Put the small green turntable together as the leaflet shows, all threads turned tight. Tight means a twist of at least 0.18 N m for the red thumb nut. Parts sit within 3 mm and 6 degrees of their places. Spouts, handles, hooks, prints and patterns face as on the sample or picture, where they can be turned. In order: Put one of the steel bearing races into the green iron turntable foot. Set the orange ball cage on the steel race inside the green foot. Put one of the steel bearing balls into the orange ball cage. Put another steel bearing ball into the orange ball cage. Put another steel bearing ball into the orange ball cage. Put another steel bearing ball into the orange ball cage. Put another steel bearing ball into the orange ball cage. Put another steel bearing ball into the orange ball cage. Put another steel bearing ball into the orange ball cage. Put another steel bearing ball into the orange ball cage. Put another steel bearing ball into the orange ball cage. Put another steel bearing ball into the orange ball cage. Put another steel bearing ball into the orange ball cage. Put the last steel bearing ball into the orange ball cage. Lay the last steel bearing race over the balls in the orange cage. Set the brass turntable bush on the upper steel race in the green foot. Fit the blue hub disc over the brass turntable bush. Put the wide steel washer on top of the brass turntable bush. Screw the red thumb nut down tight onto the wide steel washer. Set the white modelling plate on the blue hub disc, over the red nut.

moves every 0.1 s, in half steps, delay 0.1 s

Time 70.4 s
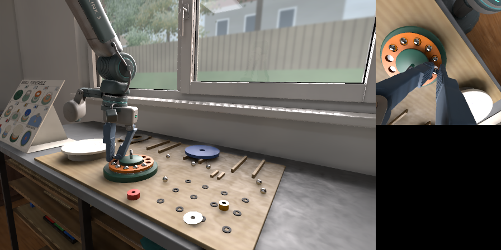C511 R446553382491600500400491504011e425416326

hold
R500502498
R500504500
hold
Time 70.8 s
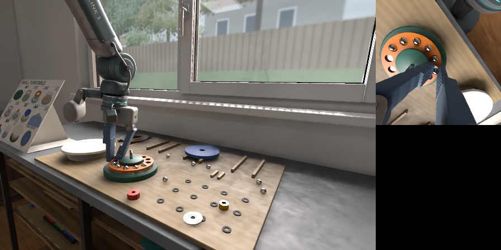C511 R446554382491600500400491504011e425416326

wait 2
R500498500502500500510
R500498500502500500506
R500498498
hold
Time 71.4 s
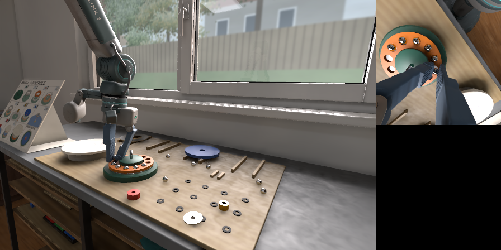C511 R446554382491600501400491504011e425416326

hold
hold
hold
hold
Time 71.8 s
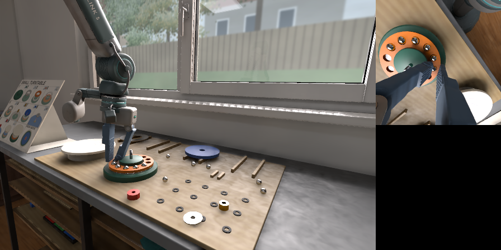C511 R445554382491600501400491504014e425416326

R504488498
R504474498
R508446498
R512428499500502500505
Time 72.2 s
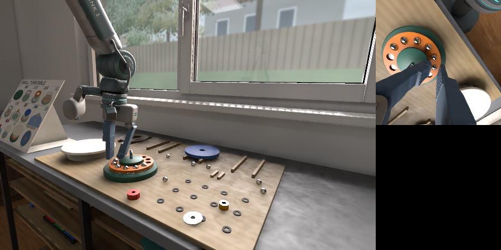C511 R446551382491600501401491504017e425415325

R540440506500510504500
R571468512498520508500
R596500516499526510500
R601518517501526510500
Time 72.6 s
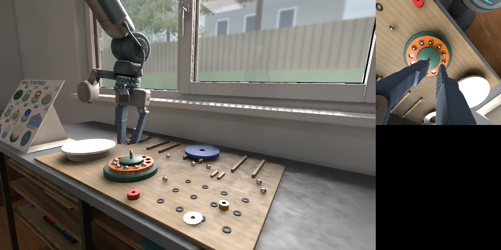C511 R456541384487599502402487513022e426413320

R601526518504526509500
R601526518504528509500
R601526519504528507500
R600524518503526508500
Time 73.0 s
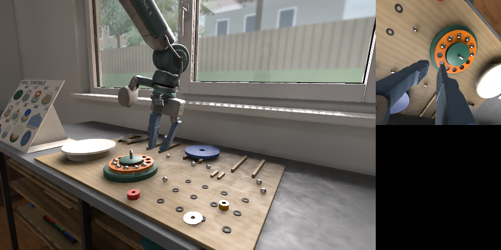C511 R478546388480598507407479531022e441421327

R596522517503524507500
R587522517505524506500
R573520514505520506500
R555516512505516504500
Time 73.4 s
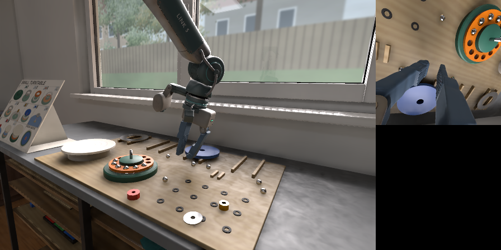C511 R497552392476596513416473546022e455431331

R533514507
R514514503502504499500
hold
hold
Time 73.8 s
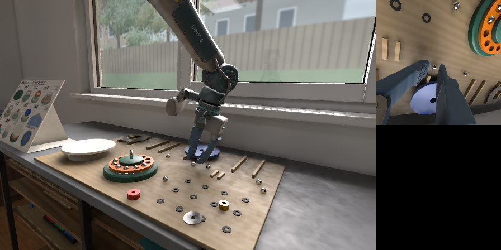C511 R504555393475596515419470551022e461437332

hold
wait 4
R494496499
hold
R497498500
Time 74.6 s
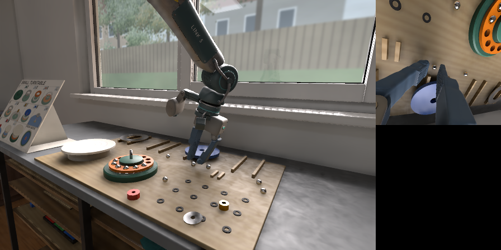C511 R504555393475596516419471551022e461437332

hold
hold
R496502501500500500494
R492510503
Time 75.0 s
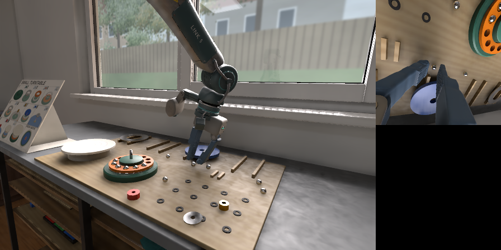C511 R503555393475596516419471551022e461437332

R491520504
R494522502
R496518501
R497512500
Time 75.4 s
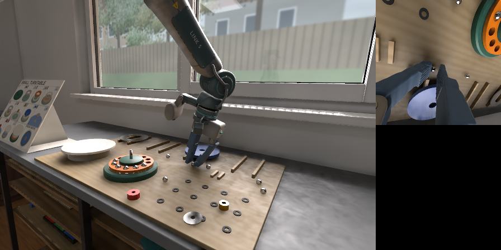C511 R502559394475596515419471551016e462439334

hold
R499502498
R499500498500500500493
hold
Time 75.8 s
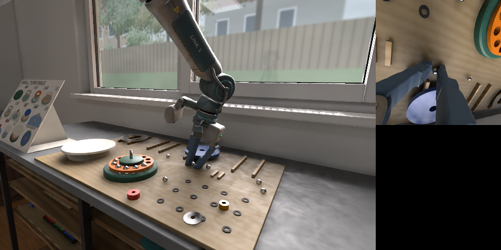C511 R502561394475596516419471551016e463440334

hold
hold
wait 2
R496488498
R489474498499500498500
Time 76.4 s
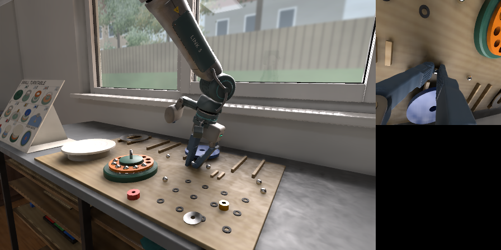C511 R502561394475595516419470550011e463440334

R462460495499500496500
R434454493497500492500
R408456491494500492500
R397460491493500490500
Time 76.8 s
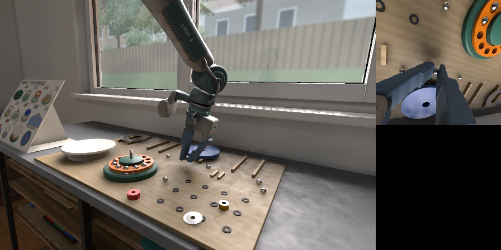C511 R496555393477596515418473551011e456433332

R393464489493500490500
R390464488493500490500
R390464487494500492500
R393464488494500492500
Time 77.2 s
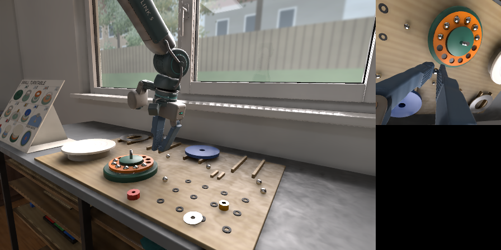C511 R474547391485598510417482552011e440421328

R401468489493500493500
R411480492493500493500
R432506495
R456530495498500497500
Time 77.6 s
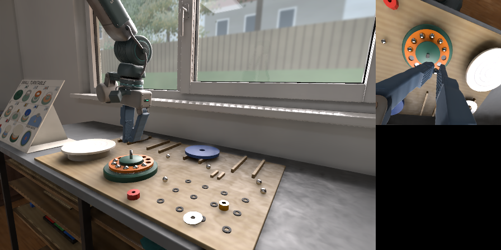C511 R454542389492599506416490553011e426414322

R479548497
R492552498
R499542498
R501526497
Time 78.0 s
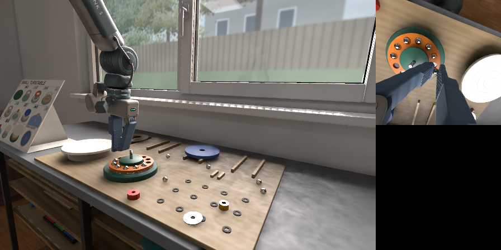C511 R448550389493600504416492553011e425416327

R499510498
R499502498
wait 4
R501500497
hold
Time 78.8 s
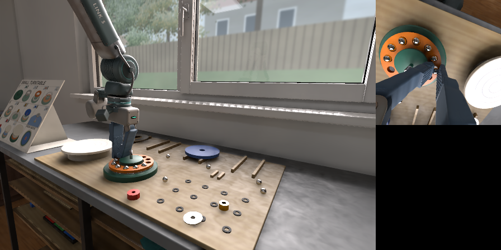C511 R448554389493600505416492553011e426417329

hold
hold
R501500497500500500506
hold
hold
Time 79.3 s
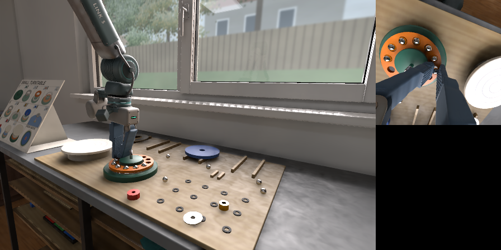C511 R448554389493600505416492553011e426417329

R499500498
hold
hold
hold
